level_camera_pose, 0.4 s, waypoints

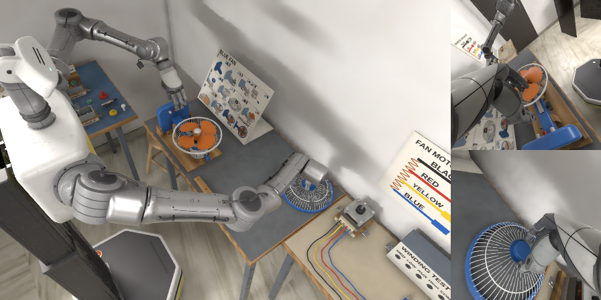R 370 1093 727, 0 100 0, 54 0 84, 36, tips 13 15 134, 17 86 135, 7 47 80, -11 43 71. L -211 911 1009, 1 100 1, -59 0 80, 60, tips 12 -13 134, 25 -89 135, 7 -89 135, -11 -89 131. Base. Camera 1959, 1 77 63, 100 -1 0
R592773432500600500554500584036t500500500i500500500m500500500r500500500 L447728502501600501441500580060t500500500i500500500m500500500r500500500 B500500500

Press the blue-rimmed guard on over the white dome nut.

R593774432500600500554500584019t502511500i500486500r499500500 L427719521500600501425499566059i500501500
